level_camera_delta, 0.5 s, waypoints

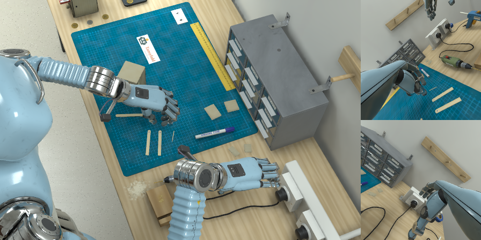R 204 1273 605, 0 100 0, 93 0 37, 108, tips 16 23 126, 25 155 127, 7 155 127, -11 156 122, -28 156 103. L -23 1389 858, -1 100 0, -100 -1 -5, 12, tips 16 -75 126, 25 -103 127, 6 -103 127, -11 -104 122, -28 -107 106. Camera 1484, 2 85 53, 100 -3 0

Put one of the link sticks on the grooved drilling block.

R500500500 L508544476500502500501t500500500i500500500m500500500r500500500l500500500
